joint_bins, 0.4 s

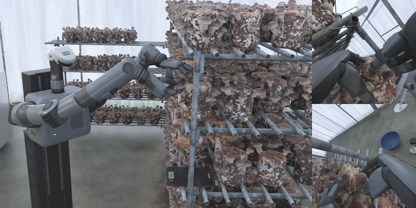R joints 100 21 -40 57 -112 65 -51, 643 222 1306, 23 96 -17, 73 -29 -61, 10, tips 16 29 123, 25 66 125, 6 44 64, -13 41 57. L joints -47 134 77 101 68 -65 64, 631 269 1308, 47 15 -87, -85 -17 -49, 96, tips 17 13 122, 29 -106 124, 6 -107 125, -18 -107 121. Torso joints 583. Camera 1542 -810 1664, -67 68 -30, 71 71 2

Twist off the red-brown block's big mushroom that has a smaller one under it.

128 134 130 133 131 132 128 0 128 121 130 128 135 131 128 128 128 128 129 127 127 128 128 127 128 129 128 234 128 128 128 128 127 127 128 128 128 128 128 128 128
